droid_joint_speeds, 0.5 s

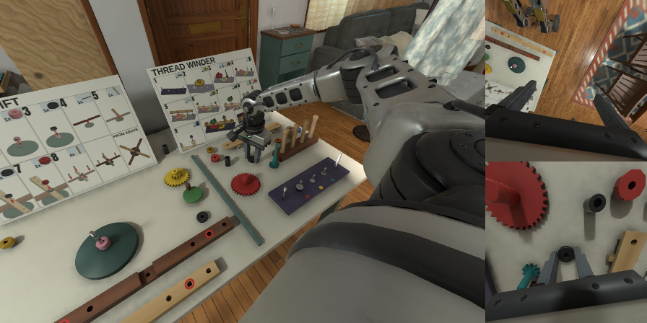R joints 88 63 -118 75 -82 60 -88, 451 -458 14, 0 0 -100, 99 13 0, 30. L joints -4 143 20 67 139 -116 1, 340 406 547, 0 0 -100, 0 100 0, 110. Torso joints 424. Base. Head -45 44. Camera 98 -58 501, 51 -51 -69, -71 -71 0

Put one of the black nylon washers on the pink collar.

[0.22, 0.11, 0.07, 0.15, -0.03, 0.28, 0.05, 1.00, 0.00, 0.00, 0.00, 0.00, 0.00, 0.00, 0.00, 0.00, 0.000, 0.000, 0.000, 0.000, 0.00, 0.00]
